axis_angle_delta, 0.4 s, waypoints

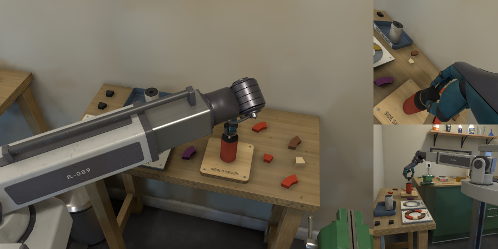R 379 -535 170, 0 0 -100, 100 -5 0, 29, tips 15 26 122, 24 70 123, 6 70 122, -8 29 64, -17 31 56. Base. Camera -318 -426 883, 70 2 -71, 0 -100 -2

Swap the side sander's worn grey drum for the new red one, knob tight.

position: -0.1 0.0 -0.3; rotation: 0.85 0.39 0.36 0.1; gripper: 1.4; thumb: 0.4 3.4 -1.5; index: -0.3 -2.0 -0.5; middle: -0.1 -1.8 -0.7; ring: 0.0 0.0 -0.1; little: 0.1 0.0 0.1
base: 0.0 0.0 0.0
